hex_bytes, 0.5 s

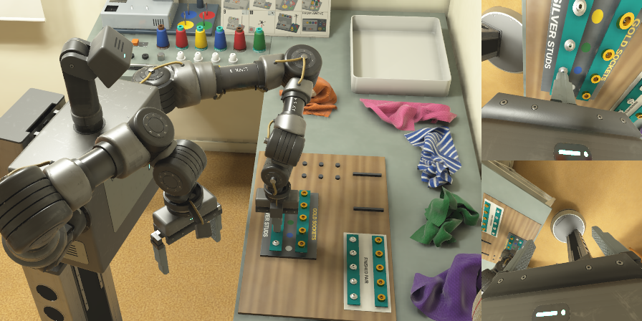R -123 995 879, 0 100 0, -77 0 -64, 110. L 58 1395 1310, 0 100 0, 99 0 -11, 0. Base. Camera 1452, -2 66 75, 100 3 0

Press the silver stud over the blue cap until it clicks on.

80080080080080080000081D7F98C5800800800FF3800800800
